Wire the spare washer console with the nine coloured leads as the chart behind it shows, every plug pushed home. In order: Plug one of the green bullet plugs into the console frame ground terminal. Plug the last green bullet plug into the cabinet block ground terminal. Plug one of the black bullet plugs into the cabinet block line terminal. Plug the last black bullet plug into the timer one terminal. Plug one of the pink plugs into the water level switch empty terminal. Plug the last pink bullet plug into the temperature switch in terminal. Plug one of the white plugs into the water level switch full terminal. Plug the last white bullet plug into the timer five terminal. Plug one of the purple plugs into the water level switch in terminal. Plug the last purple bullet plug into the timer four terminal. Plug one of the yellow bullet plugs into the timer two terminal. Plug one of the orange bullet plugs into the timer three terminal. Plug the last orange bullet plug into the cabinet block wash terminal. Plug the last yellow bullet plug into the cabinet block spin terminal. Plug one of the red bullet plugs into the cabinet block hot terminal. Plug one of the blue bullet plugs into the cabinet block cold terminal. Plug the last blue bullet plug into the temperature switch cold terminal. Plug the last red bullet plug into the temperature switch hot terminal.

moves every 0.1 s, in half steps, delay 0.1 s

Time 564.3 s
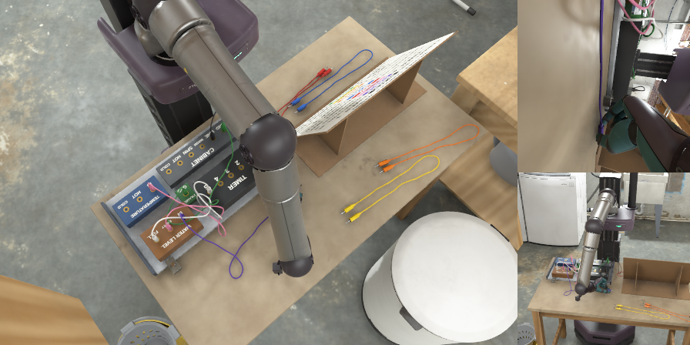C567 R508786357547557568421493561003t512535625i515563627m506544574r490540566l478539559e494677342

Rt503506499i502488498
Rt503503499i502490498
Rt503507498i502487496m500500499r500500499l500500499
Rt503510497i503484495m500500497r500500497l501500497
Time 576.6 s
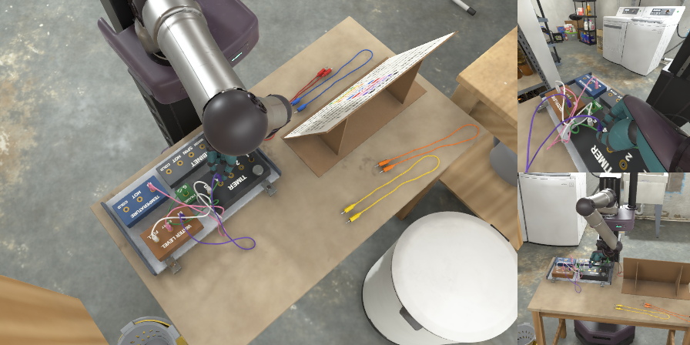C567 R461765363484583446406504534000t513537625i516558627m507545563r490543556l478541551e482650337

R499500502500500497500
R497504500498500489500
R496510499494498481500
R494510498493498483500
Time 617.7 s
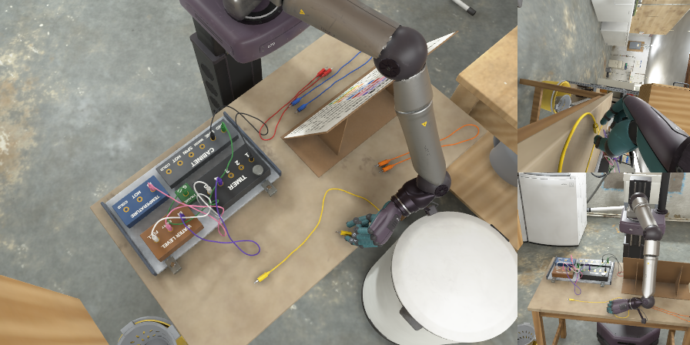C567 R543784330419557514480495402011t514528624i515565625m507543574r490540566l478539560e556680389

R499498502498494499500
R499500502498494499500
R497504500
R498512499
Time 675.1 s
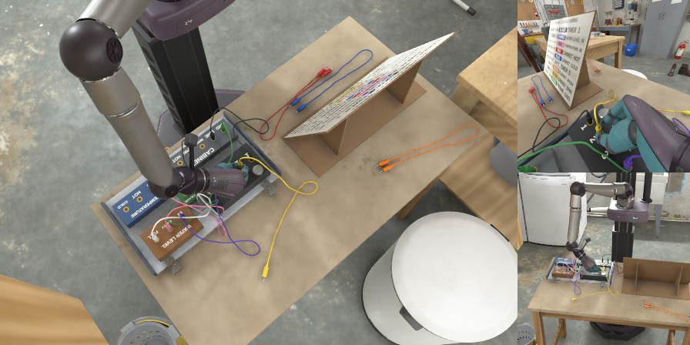C567 R473772371522577560594500467000t515535625i517554626m507545563r490543556l479542551e421652374

R498504503
R499498502t502522492i504478490
Rt501508498i501492497
R499498502t500499500i500501500
Rt500497500i500503500
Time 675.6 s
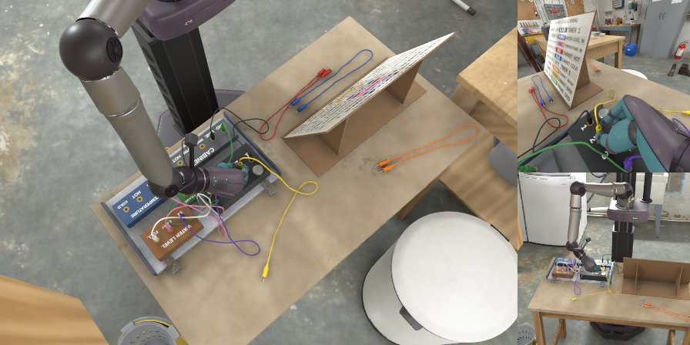C567 R473771371521577560594500467001t514534625i516555626m507545563r490543556l479542551e421652374

Rt500495500i500504500
Rt500492500i499510499m500499505r500499502l500498502
Rt501496500m500499504r500498507l501497503
Rt501500499i499505499m500499508r500498506l500499504
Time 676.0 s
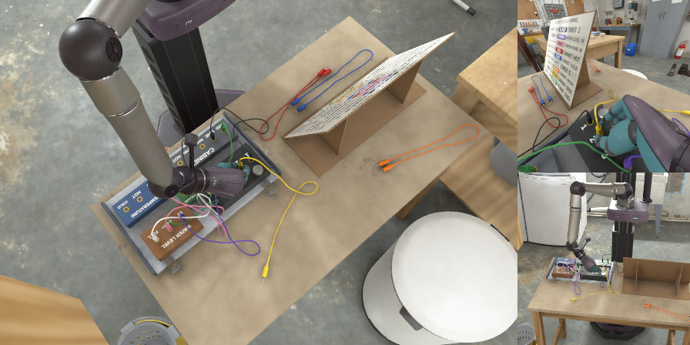C567 R473771371521577560594500467009t514529625i516560626m507545564r490543557l478541551e421652374

Rm499500504r500499503l500499503
Rm499501504r500500502
Rm500500502r500500502l500500502
Rm500500502l500500502
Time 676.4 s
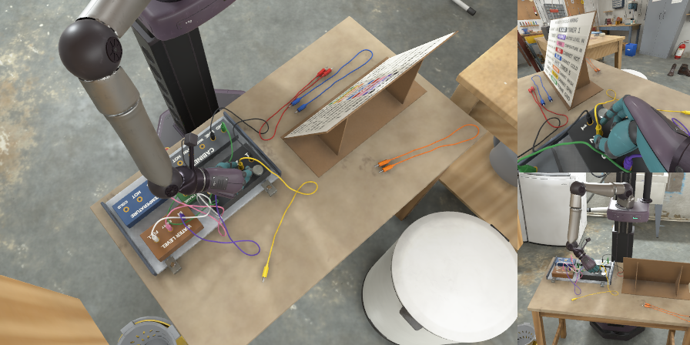C567 R473771371521577560594500467011t515529624i515566625m506544571r490541563l478539556e421652374

Rm500500502r500500502
Rm500500502r500500502l500500502
Rm500500502
Rl501500502
hold
R498490499e507492500
R496476492e508480503
R493454483e507462507
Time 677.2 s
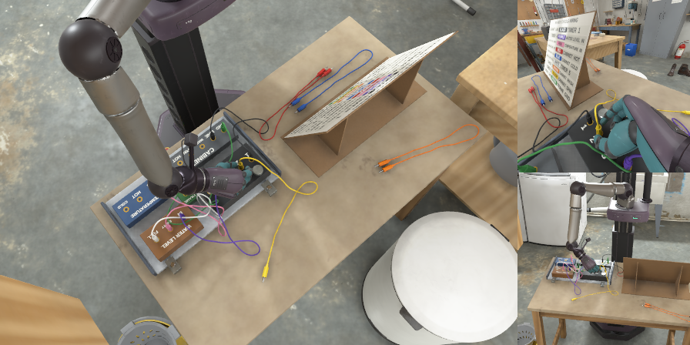C567 R473771371521577560594500467011t515529624i515565625m506544574r490541566l479539560e421651374

R491434479e505446513
R491416481502502501500
R494402488506504502500
R496404495515508506500
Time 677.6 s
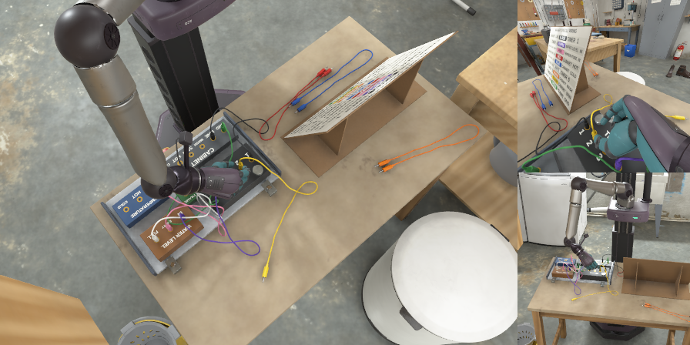C567 R472762367521577560594500466011t515529624i515565625m506544574r490541566l479539560e422643376

R498418499526514511500
R500432500534518517500
R499438502539520518500
R499442502539522521500
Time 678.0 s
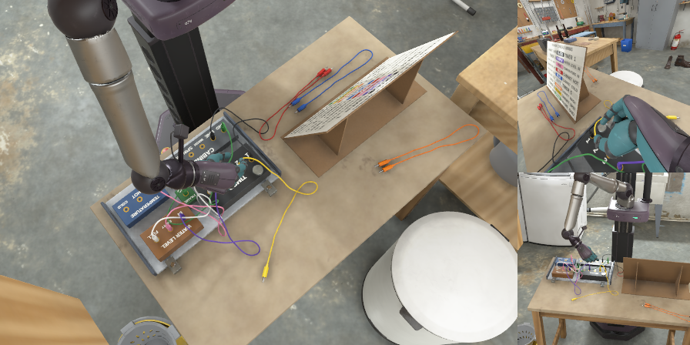C567 R471747367522571567591510461011t515529624i515565625m506544574r490541566l479539560e425632380

R498444503539522521500
R498444503538522522500
R498446503538522522500
R499448504538522522500
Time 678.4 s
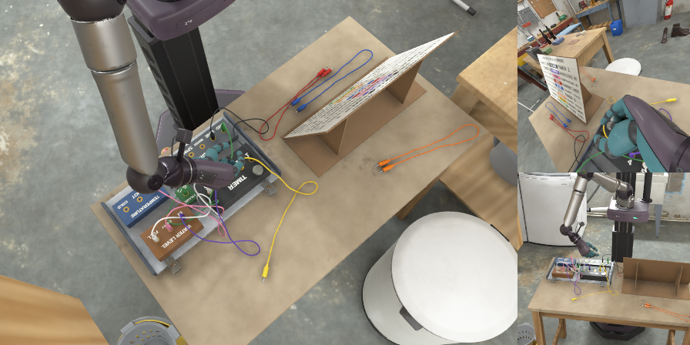C567 R471737367523557579583530454011t515529624i515565625m506544574r490541566l479539560e430626382

R499452504538524522500
R497454505537524524500
R497456505537522524500
R495458507536522525500
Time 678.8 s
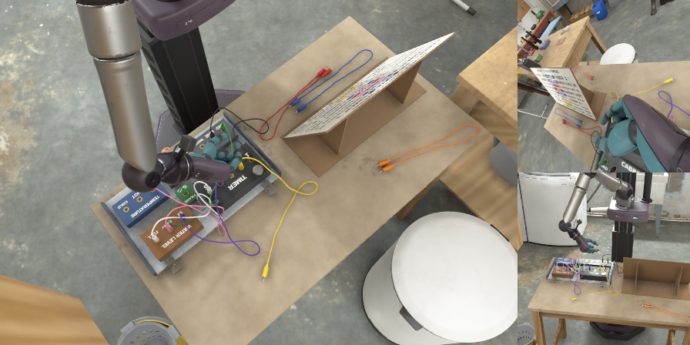C567 R471728368528542586571551452011t515529624i515565625m506544574r490541566l479539560e435622385

R497462505536522525500e531482512
R497464505533524526500e531484512
R497468505533524526500
R497468508533524526500
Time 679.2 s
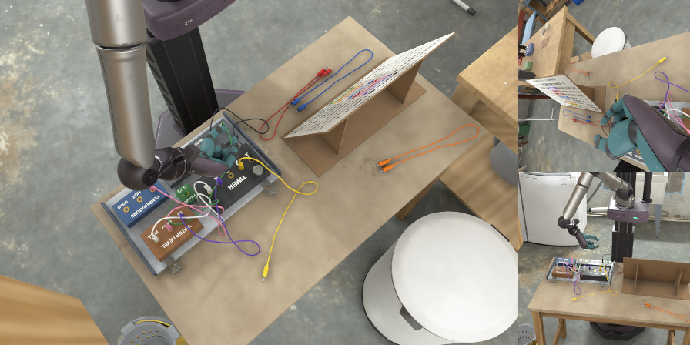C567 R471721368535528589556570456011t515529624i515565625m506544574r490541566l479539560e439618387

R497470508535522527500
R496474509534522529500
R495476507534522529500
R495478507531524529500
